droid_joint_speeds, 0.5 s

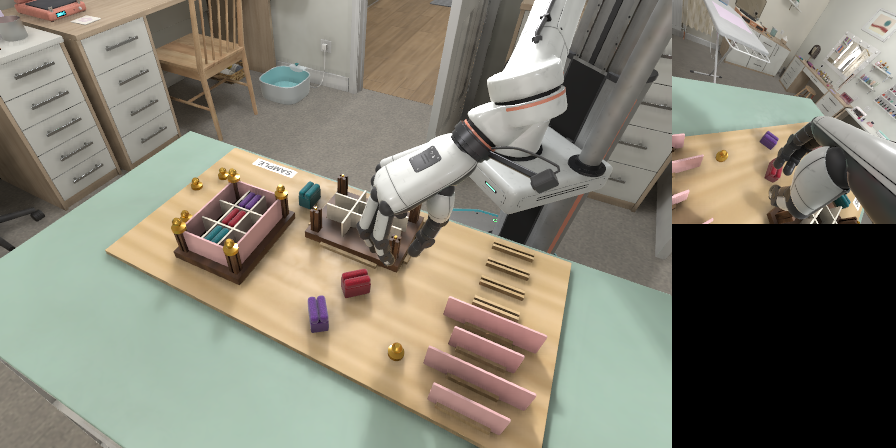R joints -43 16 96 -58 58 60, 597 356 135, 4 -1 -100, 98 -18 5, 26, tips 21 40 177, 34 87 179, 9 88 178, -14 57 94, -31 55 84. Torso joints 393. Camera 853 740 632, -25 -67 -70, -94 35 1

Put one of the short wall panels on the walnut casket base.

[-0.06, 0.16, -0.22, 0.31, -0.24, -0.49, 0.90, 0.000, 0.006, -0.002, 0.000, -0.001, 0.000, 0.000, 0.001, 0.000, 0.000, -0.001, 0.003, 0.000, 0.000, 0.000, 0.000]
